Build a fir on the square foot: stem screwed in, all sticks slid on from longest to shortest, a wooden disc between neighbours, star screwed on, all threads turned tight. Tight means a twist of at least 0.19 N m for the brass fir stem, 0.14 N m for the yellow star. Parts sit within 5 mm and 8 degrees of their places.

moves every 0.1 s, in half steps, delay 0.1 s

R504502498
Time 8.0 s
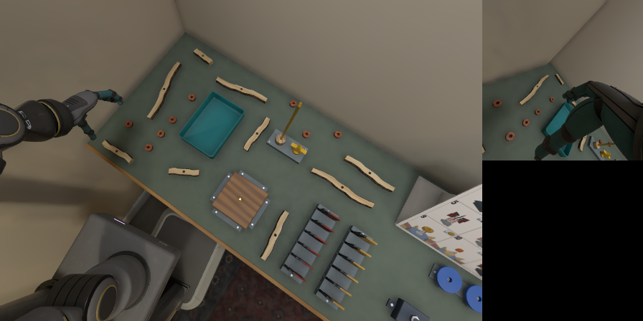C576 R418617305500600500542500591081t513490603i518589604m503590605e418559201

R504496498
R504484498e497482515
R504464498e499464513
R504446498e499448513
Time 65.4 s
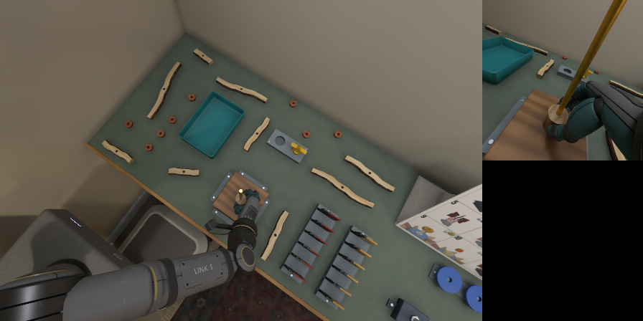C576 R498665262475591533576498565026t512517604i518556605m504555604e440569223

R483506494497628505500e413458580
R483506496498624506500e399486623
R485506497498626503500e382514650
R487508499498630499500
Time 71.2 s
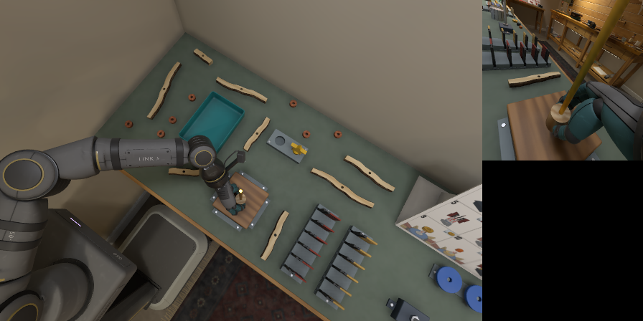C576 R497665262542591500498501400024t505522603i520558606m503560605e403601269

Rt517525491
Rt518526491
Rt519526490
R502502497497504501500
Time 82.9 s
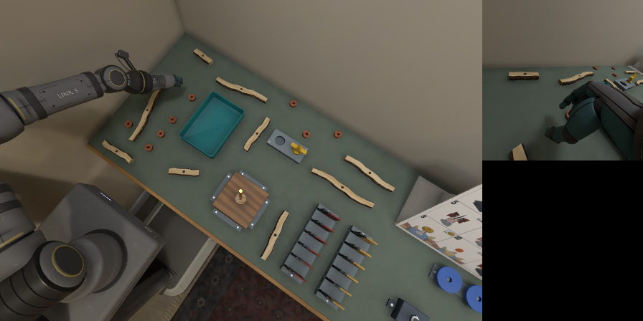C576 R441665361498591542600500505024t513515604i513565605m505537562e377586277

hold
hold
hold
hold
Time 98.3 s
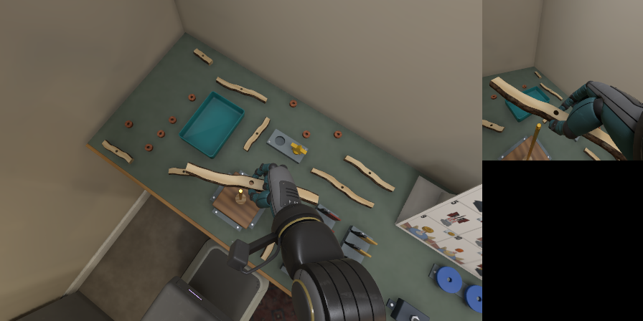C576 R503596264459590511525499597007t513526604i513554605m505537553e523561152

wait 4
R502502497
R505504496
hold
hold
R504504498
hold
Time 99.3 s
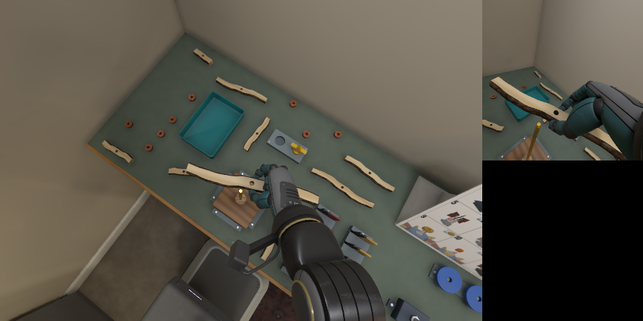C576 R504596264459590511525499597007t513526604i513554605m505537553e523561152

hold
R494502494
R486502489
R479504484t500514496i503484495m500501499
R478506483
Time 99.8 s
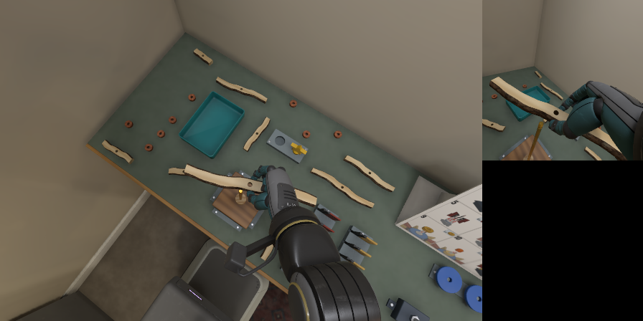C576 R502596263459590512525499597007t513526604i513554605m505537553e522560151

R481510485
R488512490
R494514494
R499514497t503516495i502486494
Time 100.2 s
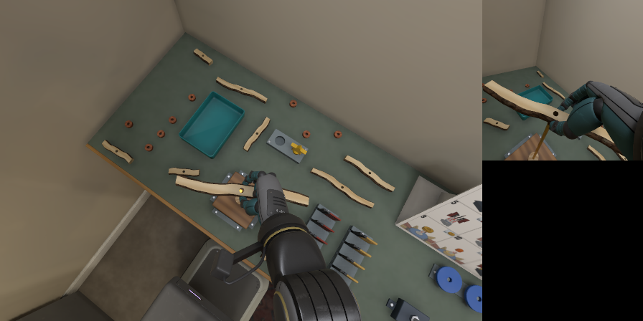C576 R499598261459590512525499597008t512525604i514553605m505538552e521560149

R501514498
R504512498
R504510498
hold
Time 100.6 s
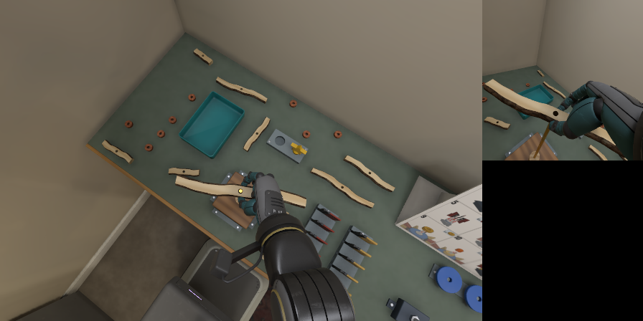C576 R499599261459590511525499597008t512525604i514553605m505538552e521560149

hold
hold
hold
R503508499
R503514499
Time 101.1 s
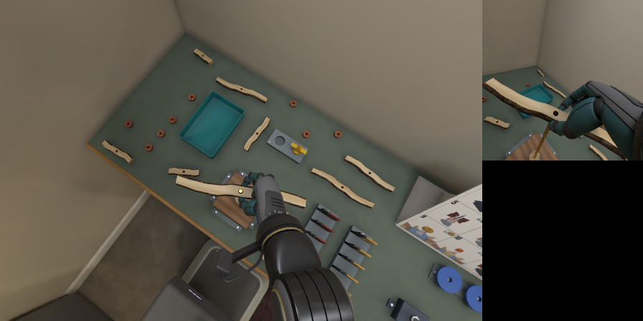C576 R499600261459590512525499597008t512525604i514553605m505538552e521560149

R503520499
R502520497
R502516497
hold
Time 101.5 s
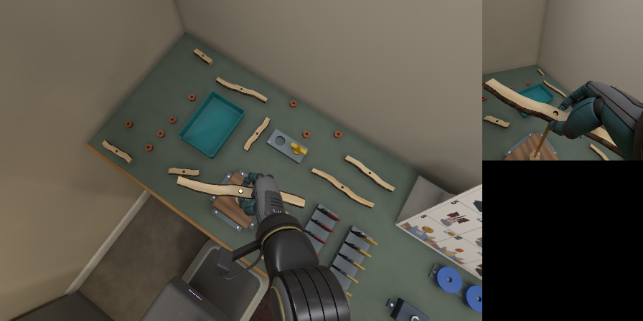C576 R499602261459590511525499597008t512525604i514553605m505538552e521560149

Rt504516495i501486495
hold
hold
hold
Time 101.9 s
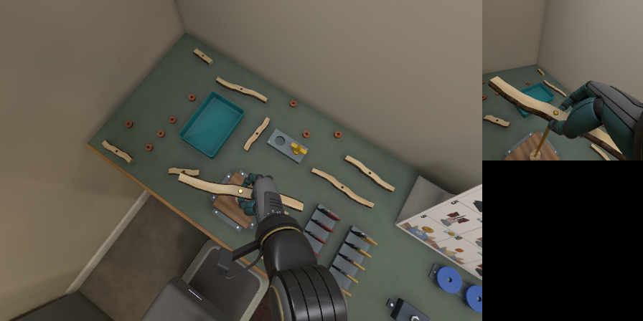C576 R499603261459590512525499597008t514525604i513553604m505538552e521560149

R503520499
R503540499
R503568499
R503590499t500515495
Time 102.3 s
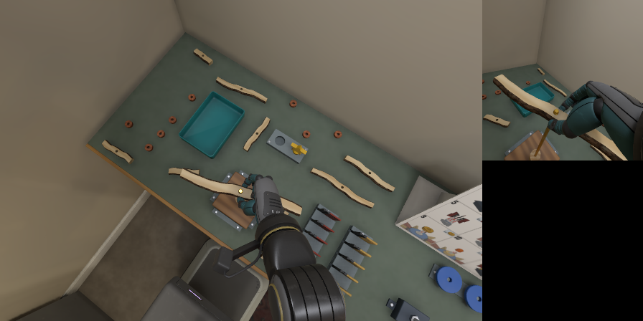C576 R499605261459590511525499597008t515525604i513553604m505538552e522560149

R503610499
R503622499e503498547
R503628499
R501632498
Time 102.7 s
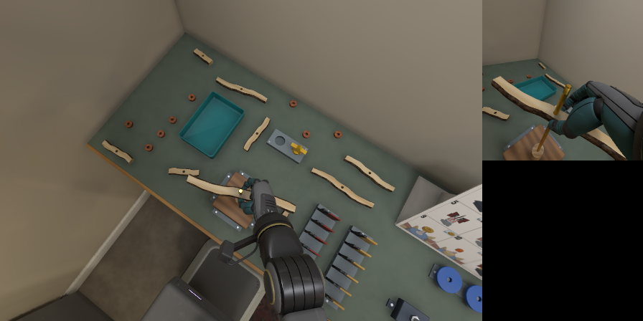C576 R499620262459590511525499597008t514525604i513553604m505538552e523561152

R502632497
R504630498
R504622498
R504612498
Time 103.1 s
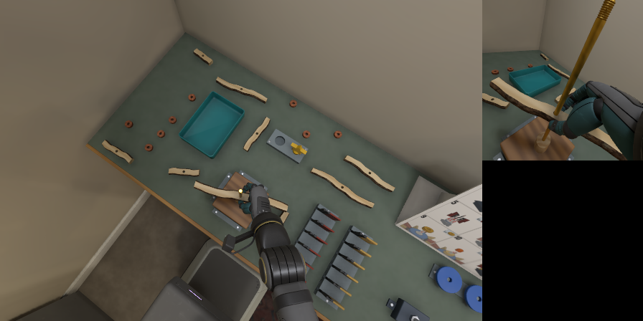C576 R499640262458590511525499597008t513525604i513553604m505538552e525563159

R504594498
R504574498
R504552498
R506534499t502512497i502490497
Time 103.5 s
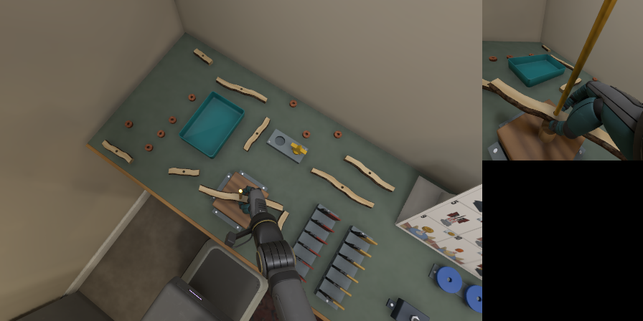C576 R498656262458590512525499597008t513525604i513553604m505538552e526565169

Rt501504499i501496499
Rt500499500i500501500
R504504498t500499500
Rt500499500i500502500
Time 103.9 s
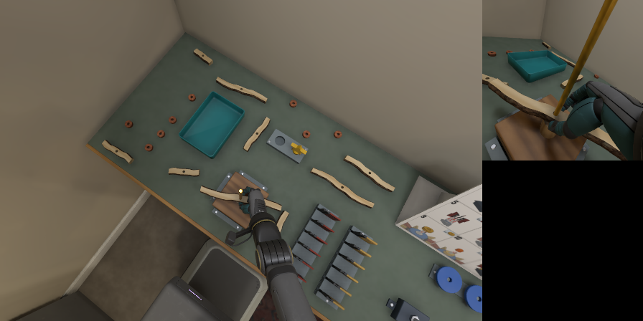C576 R499660262459590512525499597010t513524604i513554605m505538552e525565172

R504502498t500498500i500502500
Rt500493500i500506500m500499502
Rt500490500i499509501m500499505
Rt500493500i500507501m500498506
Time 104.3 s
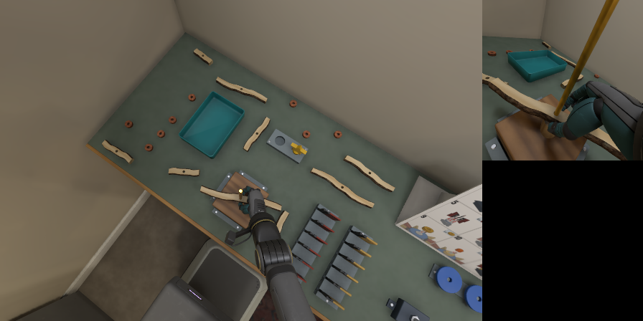C576 R498660262459590512525499597014t512521605i513557605m505538553e525565172

Rm500499506
Rm500500505
Ri500501500m500500504
hold
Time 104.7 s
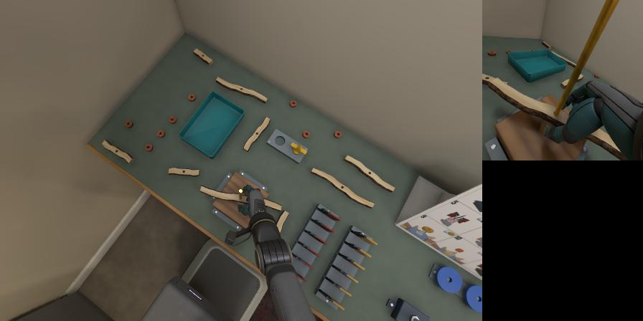C576 R498660262459590512525499597023t512514605i513564606m505536560e525565172

hold
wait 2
R512484496
R522466492
R536436488
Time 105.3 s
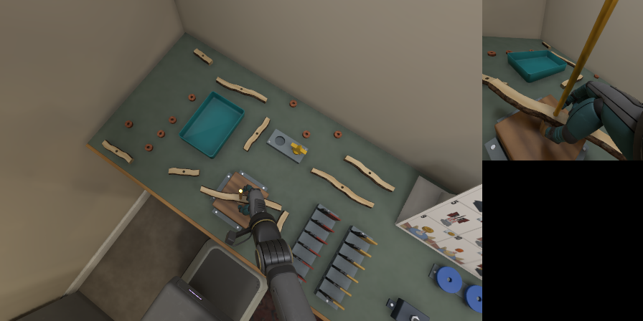C576 R499659262459590512525499597024t512514605i513564606m505536562e525565172

R546410487
R544382488
R531362492e496492433
R519352493
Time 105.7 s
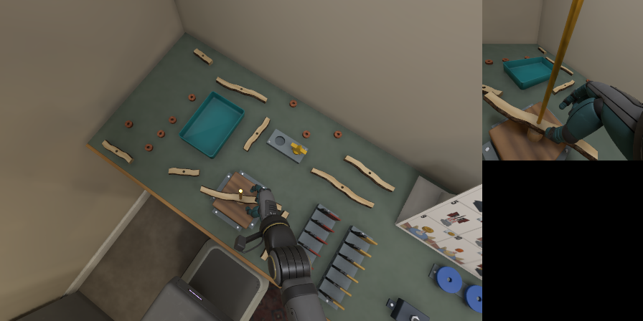C576 R505645260459590512525499597024t512514605i513564606m505536562e529567160

R510346495
R508346495
R505346496
R498348499
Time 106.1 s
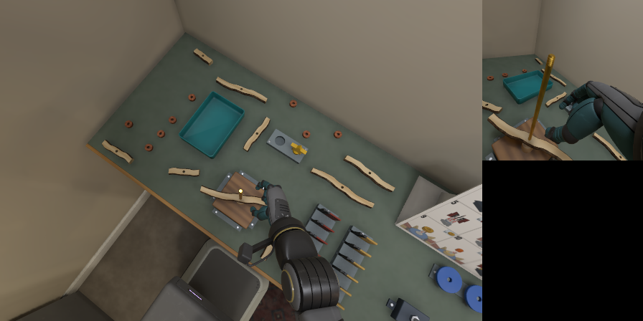C576 R506621260459590512525499597024t512514605i513564606m505536562e527566150

R485354505
R452384519499496502500
R415424536e464454560
R387468551500494500500e456452579
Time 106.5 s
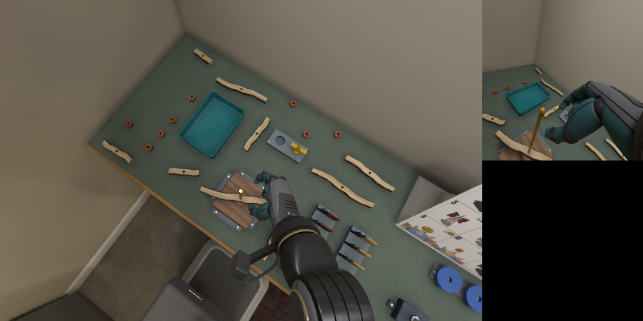C576 R502600261459590511524499597024t512514605i513564606m505536562e523562148

R372502558502494501500
R370532561502494501500
R376554560502494501500
R384574558
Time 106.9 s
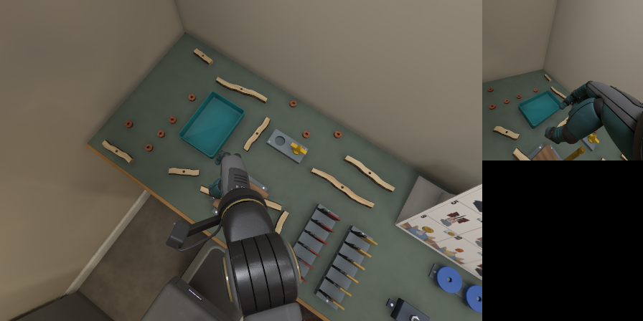C576 R483599270458590510521500598024t512514605i513564606m505536562e518556159

R395590556
R403600554500498500500
R409608553
R412610552503498499500
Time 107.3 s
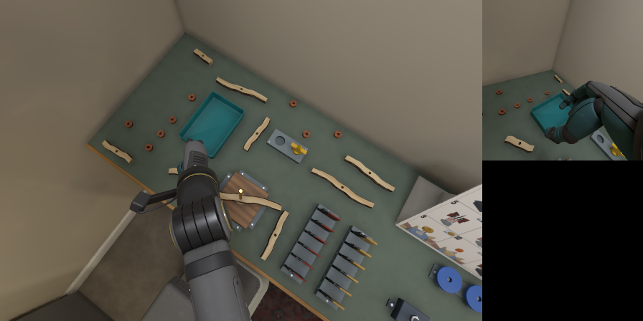C576 R466613280458590508520500598024t512514605i513564606m505536562e510552173

R413614551503498499500
R413614551
R413614554
R413616554501498498500e395550615
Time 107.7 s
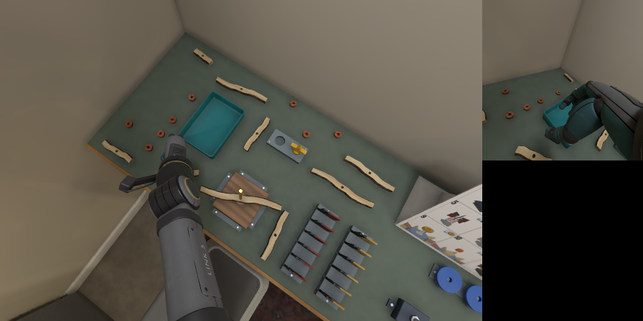C576 R452630288457590508519500598024t512514605i513564606m505536562e500554188

R413616554
R413616554501498498500
R412616552501498498500
R418608547
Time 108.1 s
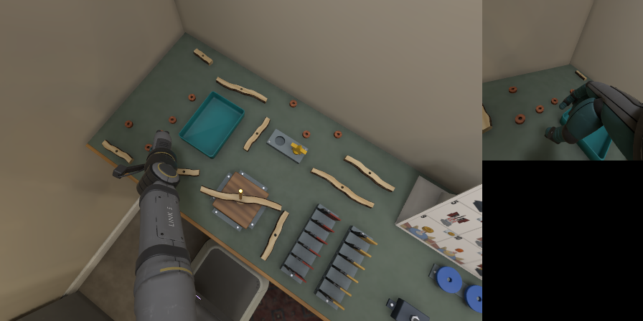C576 R438647297457590508518500598024t512514605i513564606m505536562e486560204

R428598542501498498500
R444578531
R463558521
R481536511
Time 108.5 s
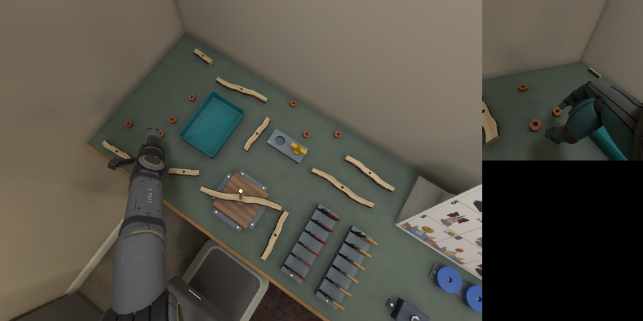C576 R426661304458590507517500599024t512514605i513564606m505536562e473572213

hold
hold
hold
hold
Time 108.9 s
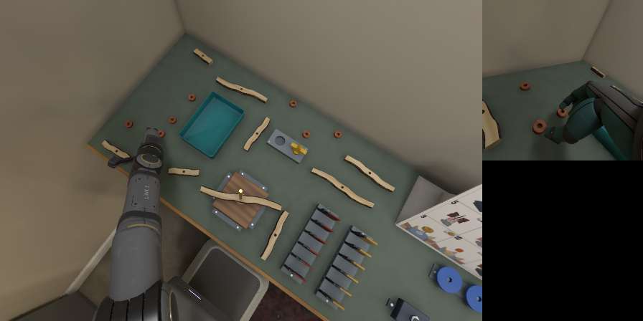C576 R424664305458590507517500599024t512514605i513564606m505536562e469575215

R495514497
R488530497500504500500
R479548496500506500500
R473558494500508500500
R474556495500508500500
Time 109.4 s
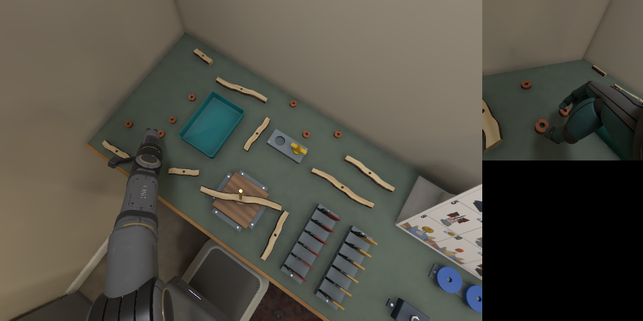C576 R423667306458590508518500598024t512514605i513564606m505536562e466578216

R480552494
R487542494
R494534494501502498500
hold
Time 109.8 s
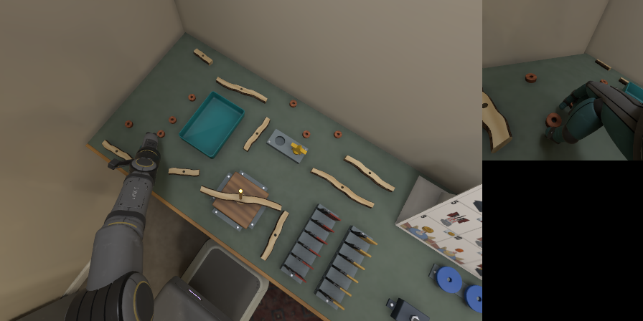C576 R419675306458590509521501598024t512514605i513564606m505536562e457583216

R500514493
hold
Rt500503500i500496500
Rt500505500i500494500
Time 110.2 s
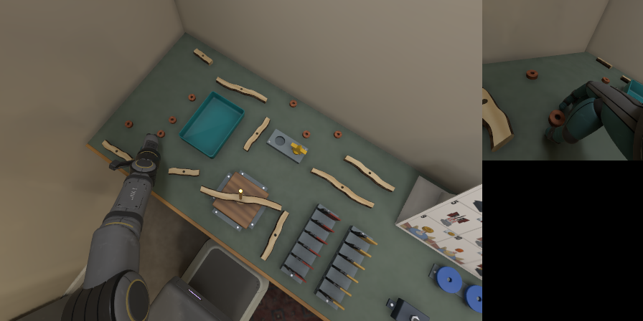C576 R419677306459591509522500598024t512514604i513564606m505536562e455585216

Ri500494500
Rt500505500i500494500
Rt500505500i500493500
Rt500505500i500493500
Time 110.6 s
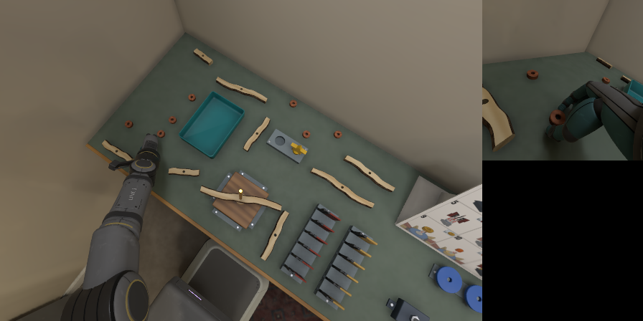C576 R419677306459591509522500598018t513517605i513559606m505536562e455585216

Rt500505500i500493500
Rt500505500i501492500
Rt500504499i501493498
Rm500500498
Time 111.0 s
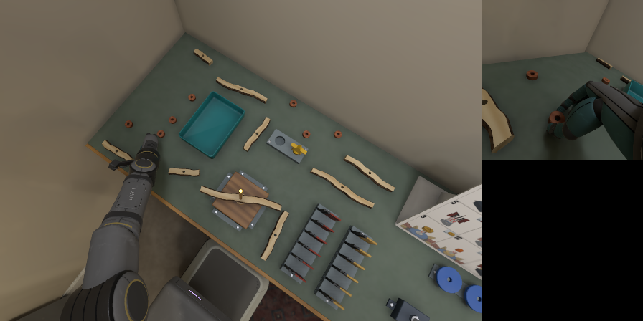C576 R419677306459591510522500598013t513520605i513555607m505536562e454585216

Rm500500497
hold
Rm500500498
hold
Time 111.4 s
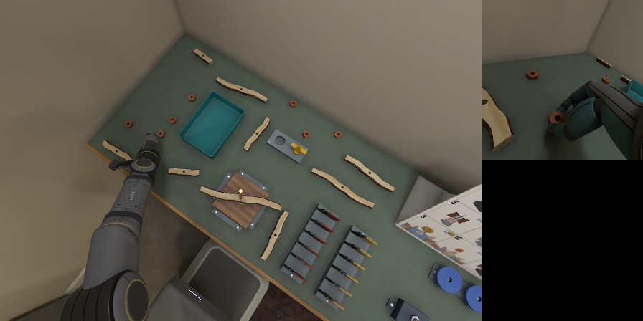C576 R419677306459591509522500598012t513520604i513554606m505536559e454585216

hold
R506486490m500500498
R513464487
R528432482
R543408473
R562396464
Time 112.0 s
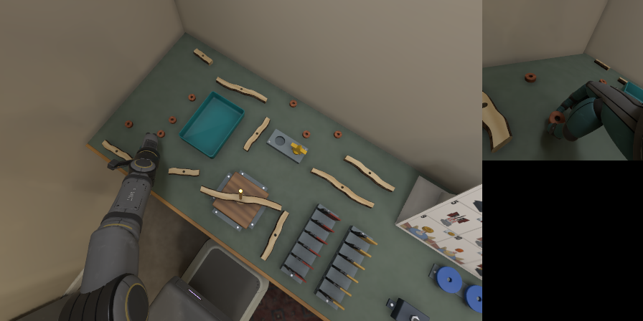C576 R420673305459591509522500597013t513520604i513553606m505537557e457581215

R577390454502498501500
R588392448502496501500
R595394445500494500500
R599396442
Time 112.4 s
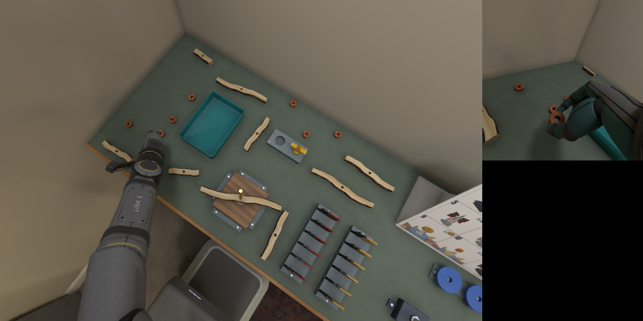C576 R430656300458590510522499598013t513520604i513553606m505536557e468566209

R599394442500494500500e638458441
R602392442500494500500
R602392442500494500500
R603390443500494500500
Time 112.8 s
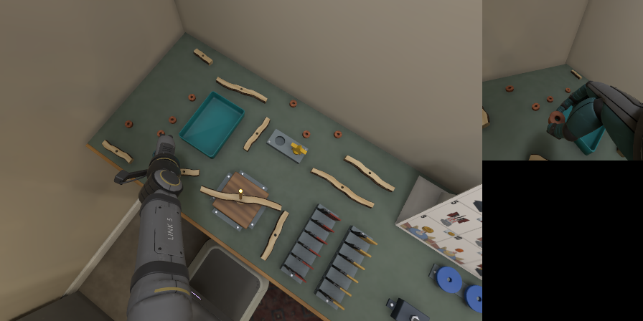C576 R445640292458590509520499598013t513520604i513553606m505536557e488556198

R603392443
R603392443499494502500
R603392443497494501500
R601392443499494502500e569514426
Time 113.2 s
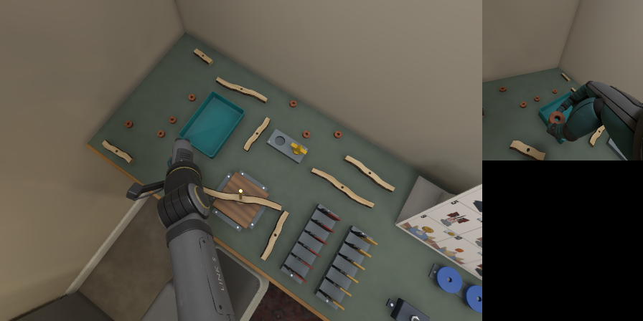C576 R460624283459591509518499598013t513520604i513553606m505536557e505553182

R601392443499494502500t501505499i500496499e560518429
R603394443499494502500
R606396442499494502500
R614412440499492502500
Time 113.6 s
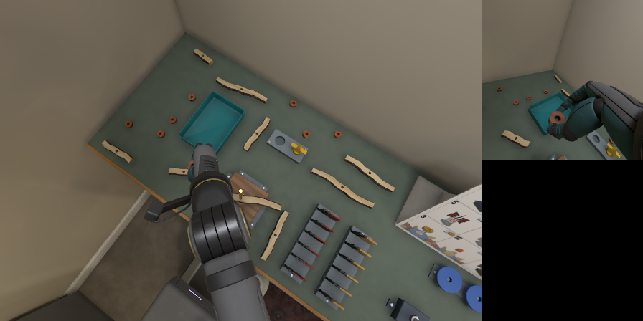C576 R474608275458591507515499599013t513520604i513553606m505536557e516556168

R623432439499492502500
R622464443499490502500
R612490451499490502500
R590508463
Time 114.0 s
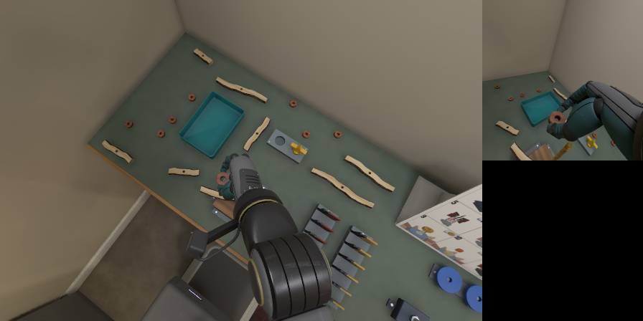C576 R492596266458591506512499599012t513520604i513554606m505536557e524561157

R566514476
R539512484
R522508492500498500500
hold
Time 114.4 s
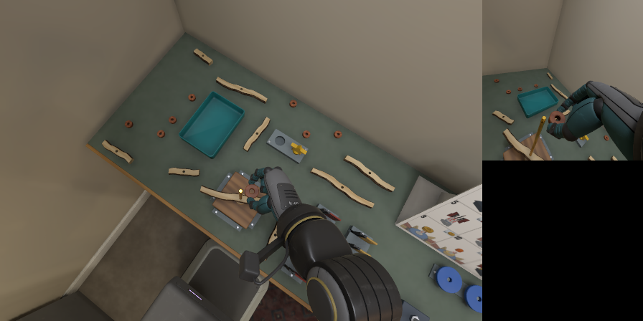C576 R503597262457590504508499600012t513520604i513554606m505536557e528566153

hold
hold
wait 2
R491502499
R480502501e490486520
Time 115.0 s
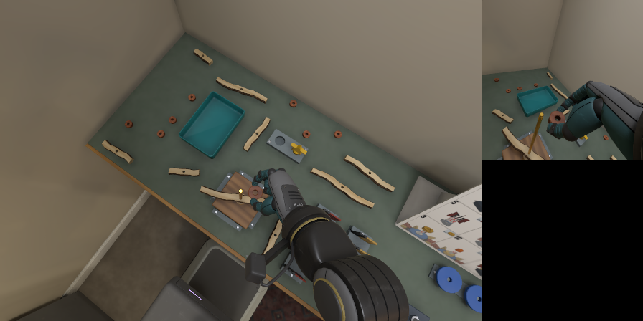C576 R504597261457590504508499600012t513520604i513554606m505536557e528567153

R469504504e488482523
R466504504e487482525
R472506503
R483506501
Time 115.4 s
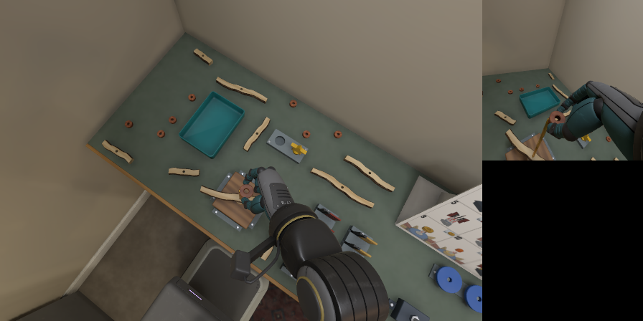C576 R499598262458590504508499600012t513520604i513554606m505536557e528566154

R493508500
R498512499
R501514498
R503514499
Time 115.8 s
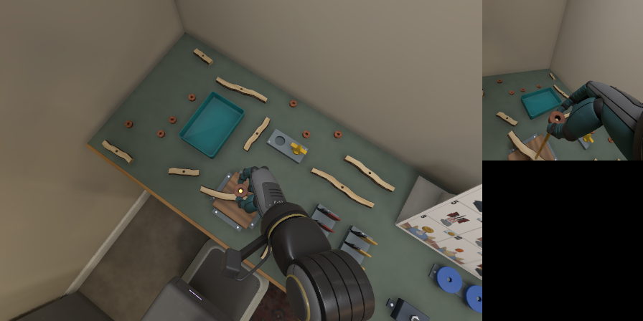C576 R497599262457590504508499600012t513520604i513554606m505536557e527566154

hold
hold
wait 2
R503508499
R503514499
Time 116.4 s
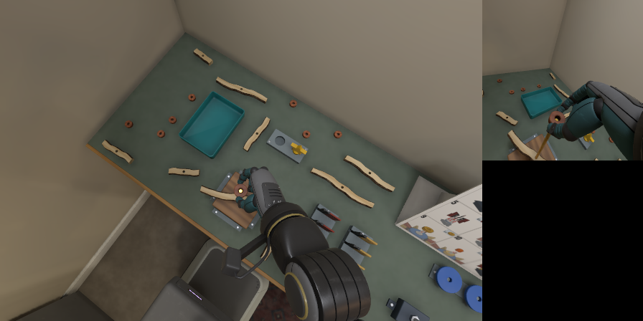C576 R497600262457590504508499600012t513520604i513554606m505536557e528566154

R503520499
R502520497
R502516497
hold
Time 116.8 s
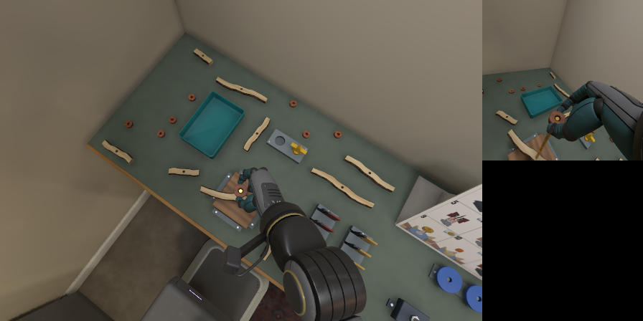C576 R497602263457590504508499600012t513520604i513554606m505536557e528566154

hold
hold
hold
R503522499
R503546499
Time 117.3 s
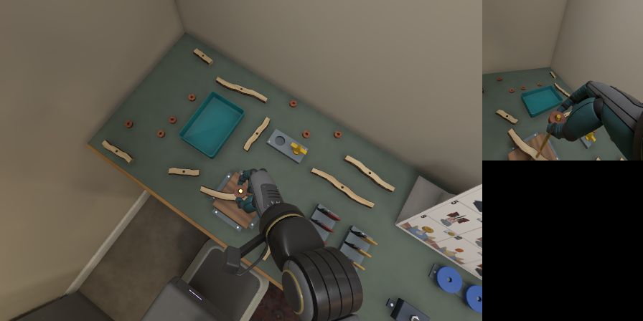C576 R497603262457590504508499600012t513520604i513554606m505536557e528566154

R503578499
R503604499
R503624499
R503638499
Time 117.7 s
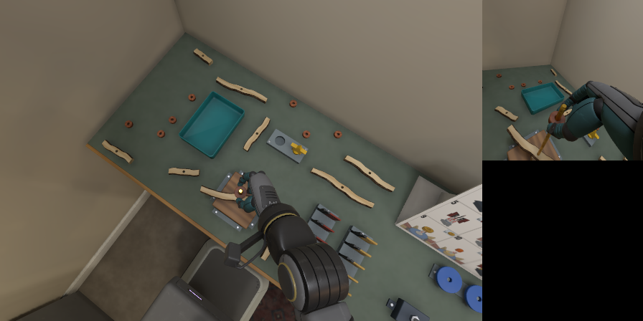C576 R497612263457590504508499600012t513520604i513554606m505536557e529568154

R503646499e510514547
R503648499e510516554
R502640497e509516560
R502628497t500507499i501495499e505512563
